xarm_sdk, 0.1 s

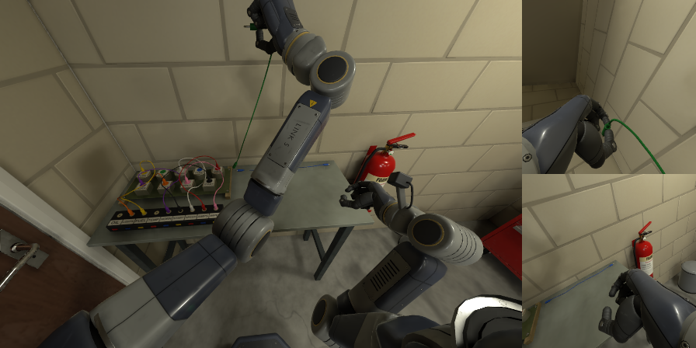R 438 -275 243, 57 56 -61, 70 -71 0, 10, tips 17 29 106, 18 65 108, 7 44 74, -10 40 66, -22 39 60. L 618 -37 613, 77 61 -20, -26 0 -97, 0, tips 17 -36 105, 19 -56 108, 7 -45 63, -10 -43 56, -22 -42 50. Base. Camera 116 -10 624, 75 -6 -66, -8 -100 0
right.set_servo_cartesian([438.4, -274.8, 242.5, 179.9, -52.7, 44.8])
right.set_gripper_position(88)
right.move_thumb(17.4, 29.3, 106.5)
right.move_index(17.7, 64.7, 107.7)
right.move_middle(6.5, 43.8, 74.5)
right.move_ring(-9.6, 40.0, 66.2)
right.move_little(-21.6, 38.7, 59.7)
left.set_servo_cartesian([618.4, -37.5, 612.7, -101.7, 9.2, -53.4])
left.set_gripper_position(0)
left.move_thumb(16.6, -36.1, 105.3)
left.move_index(18.7, -55.8, 107.7)
left.move_middle(6.5, -45.3, 63.0)
left.move_ring(-9.8, -42.7, 55.7)
left.move_little(-22.1, -42.0, 50.4)
base.move(0.0, 0.0, 0.0)

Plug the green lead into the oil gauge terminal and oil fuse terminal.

right.set_servo_cartesian([439.9, -273.8, 242.0, 180.0, -52.6, 44.7])
right.set_gripper_position(89)
right.move_thumb(16.9, 29.4, 106.6)
right.move_index(17.1, 64.9, 107.7)
right.move_middle(6.5, 43.8, 74.6)
right.move_little(-21.4, 38.8, 59.8)
left.set_servo_cartesian([620.3, -36.0, 611.9, -101.9, 9.2, -53.5])
left.move_thumb(19.0, -51.0, 98.1)
left.move_index(22.6, -38.9, 94.9)
left.move_middle(6.5, -45.4, 63.0)
left.move_ring(-10.0, -42.1, 56.2)
left.move_little(-21.6, -41.6, 50.7)
base.move(-0.1, -0.1, 0.0)
